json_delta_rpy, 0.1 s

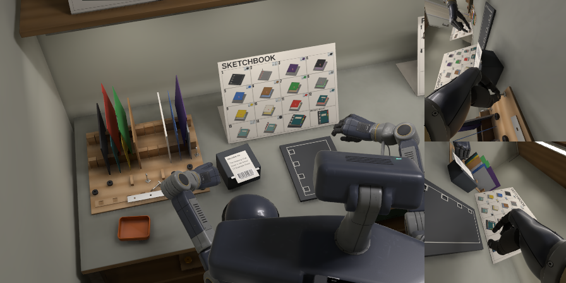R 668 8 97, 38 41 -83, 3 89 46, 9, tips 15 30 124, 15 64 126, 6 44 74, -10 40 66, -21 39 60. L 433 420 40, 50 29 -82, -51 86 0, 0, tips 14 -42 124, 17 -52 125, 6 -44 69, -9 -40 61, -21 -39 55. Base. Camera -486 124 1422, 61 18 -77, 23 -97 -4

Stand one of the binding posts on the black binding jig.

{"left": {"grip": 0.02, "thumb": {"thumb_x": 0.0, "thumb_y": 6.2, "thumb_z": 0.5}, "index": {"index_x": -0.7, "index_y": -6.2, "index_z": 0.4}, "middle": {"middle_x": 0.0, "middle_y": 0.0, "middle_z": 1.7}}}
